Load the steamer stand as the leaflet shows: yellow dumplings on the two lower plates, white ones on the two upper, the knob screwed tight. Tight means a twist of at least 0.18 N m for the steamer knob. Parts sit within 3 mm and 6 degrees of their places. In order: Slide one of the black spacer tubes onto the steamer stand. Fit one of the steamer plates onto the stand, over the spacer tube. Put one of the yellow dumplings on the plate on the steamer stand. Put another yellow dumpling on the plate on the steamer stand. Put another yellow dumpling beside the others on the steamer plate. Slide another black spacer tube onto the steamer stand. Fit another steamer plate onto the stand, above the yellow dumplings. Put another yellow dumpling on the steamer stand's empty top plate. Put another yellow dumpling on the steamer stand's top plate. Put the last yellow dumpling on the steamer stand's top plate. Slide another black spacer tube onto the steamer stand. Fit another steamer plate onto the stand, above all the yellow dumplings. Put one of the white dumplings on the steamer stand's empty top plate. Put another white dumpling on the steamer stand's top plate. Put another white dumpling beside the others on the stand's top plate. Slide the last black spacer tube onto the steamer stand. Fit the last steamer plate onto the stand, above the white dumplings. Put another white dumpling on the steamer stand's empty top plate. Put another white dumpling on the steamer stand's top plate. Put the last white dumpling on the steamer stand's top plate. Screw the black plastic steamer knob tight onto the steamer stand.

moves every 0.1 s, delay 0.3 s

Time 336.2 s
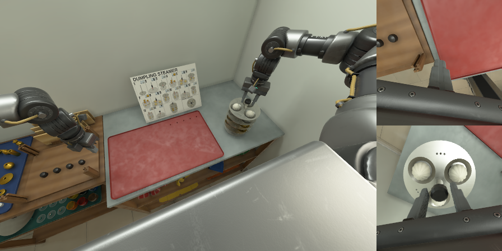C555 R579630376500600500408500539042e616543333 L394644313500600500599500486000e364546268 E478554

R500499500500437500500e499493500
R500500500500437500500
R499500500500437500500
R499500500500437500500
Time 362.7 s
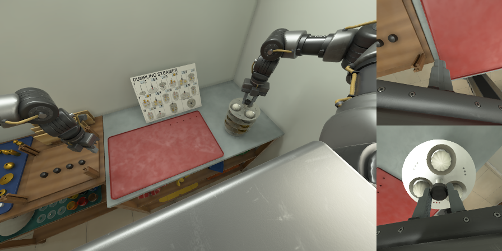C555 R578631376500600500586500449030e615541333 L394644313500600500599500486000e364546268 E478554

R500500500500559500500e502503499
R500500499500559500500
R500500499500558500500e500501500
R500500499500558500500e501497499
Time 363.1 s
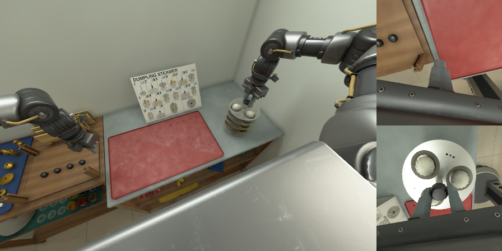C555 R579631376500600500525500403030e616543333 L394644313500600500599500486000e364547268 E478554

R500500499500559500500
R500500499500559500500
R500500499500560500500e502502499
R500500499500556500500
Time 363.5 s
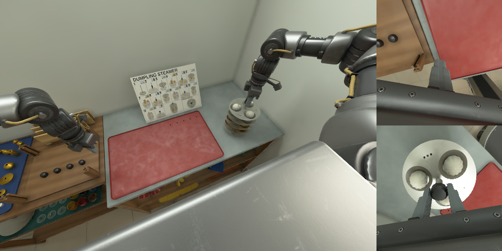C555 R579631377500600500452500412030e616542333 L394644313500600500599500486000e364546268 E478554

R500500499500539500500
Re500498500
hold
R499500499
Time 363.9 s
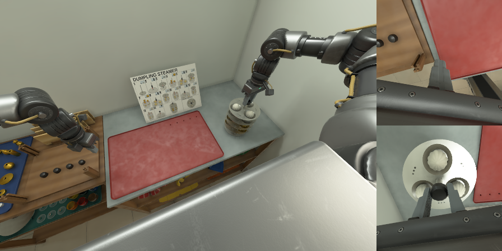C555 R579631377500600500407500462031e616543333 L394644313500600500599500486000e364546268 E478554

hold
R499500499500502500540 L500500500500500500540
R499500499500501500540 L500500500500500500540
R499500499500501500540 L500500500500500500540
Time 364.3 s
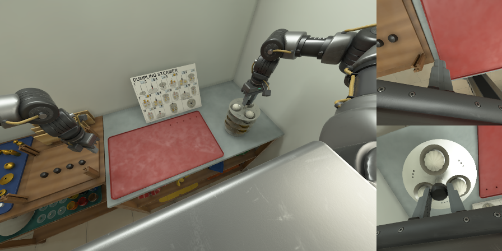C555 R579631376500600500406500465030e616543333 L394644313500600500599500486000e364547268 E478554

R500499500500500500529 L500500499500500500540
L500500499500500500540
L500500500500500500540
L500500500500500500533
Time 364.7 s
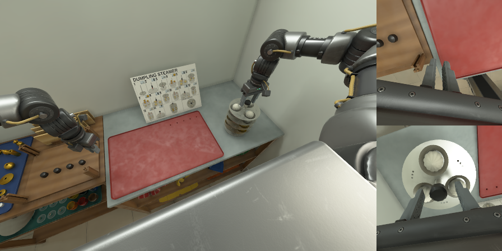C555 R579631376500600500406500466075e616543333 L394644313500600500599500486035e365547268 E478554

hold
hold
hold
R500492500
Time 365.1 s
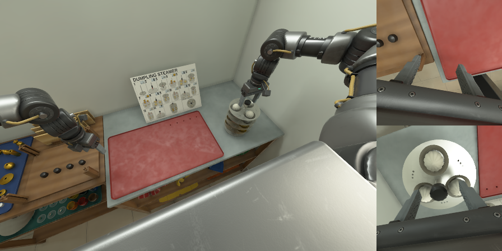C555 R579631376500600500406500466075e616543333 L394645313500600500599500486075e364547268 E478554

R500478500e501486497
R492467499e496477499
R478464497e488470503
R461472494e478474510
R447485493e469483517 L499500500
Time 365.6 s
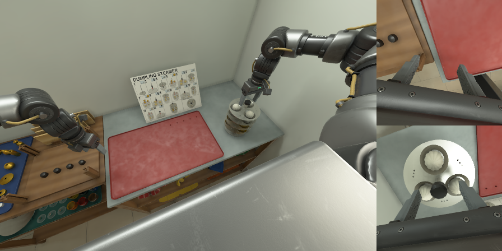C555 R578624376500600500406500466075e616538332 L394644313500600500599500486075e364546268 E478554

R439496493e462490521
R436500493e458493522
R436500493e455495521
R437500492e454495519
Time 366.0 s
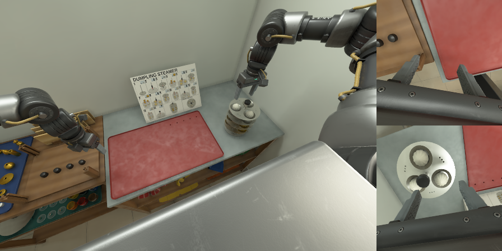C555 R560617374501600501406501466075e605531338 L394644313500600500599500486075e364546268 E478554

R443500492
R454500494
R470500496
R486500499
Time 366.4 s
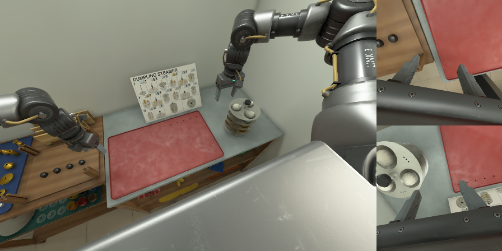C555 R539617372501600500406501466075e588528345 L394644313500600500599500486075e364546268 E478554

hold
hold
hold
hold
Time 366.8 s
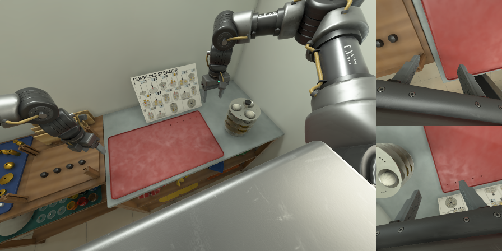C555 R529617370501600500406501466075e581529347 L394644313500600500599500486075e365546268 E478554

hold
hold
hold
hold
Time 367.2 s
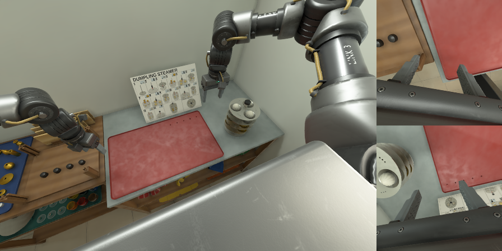C555 R529617370500600500406500466075e582529347 L394644313500600500599500486075e364546268 E478554

hold
hold
hold
hold
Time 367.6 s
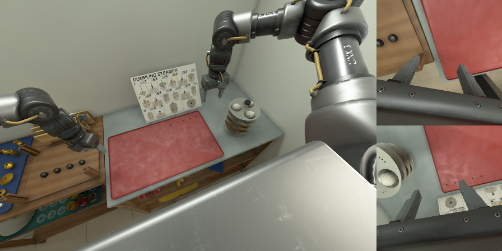C555 R529617370500600500406500466075e581529347 L394644313500600500599500486075e364546268 E478554

hold
hold
hold
hold
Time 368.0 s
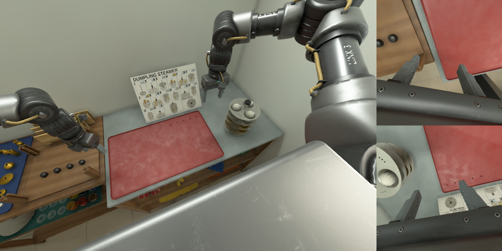C555 R529617370500600500406500466075e582529347 L394644313500600500599500486075e364546268 E478554

hold
hold
hold
hold
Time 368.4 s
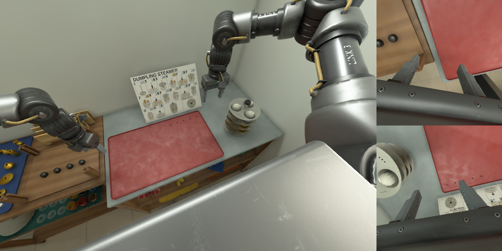C555 R529617370500600500406500466075e582529347 L394644313500600500599500486075e364546268 E478554

done
